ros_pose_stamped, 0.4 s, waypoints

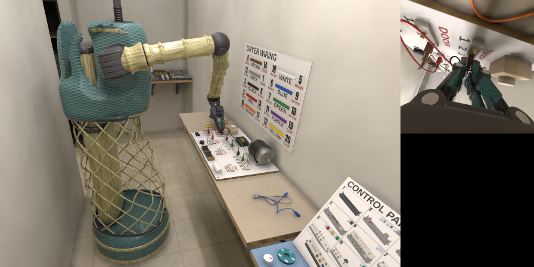R 624 35 910, 20 -78 -60, 97 25 0, 11. Base. Camera 442 -1426 1589, 3 89 -45, 100 -2 3
pose: {position: {x: 0.6245, y: 0.0352, z: 0.9100}, orientation: {x: 0.548, y: 0.706, z: -0.276, w: 0.353}}
gripper: {position: 0.0109}
base: {forward: 0.0000, left: 0.0000, turn_left: 0.000}

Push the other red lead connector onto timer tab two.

pose: {position: {x: 0.6247, y: 0.0351, z: 0.9098}, orientation: {x: 0.548, y: 0.706, z: -0.276, w: 0.353}}
gripper: {position: 0.0261}
base: {forward: 0.0000, left: 0.0000, turn_left: -0.001}
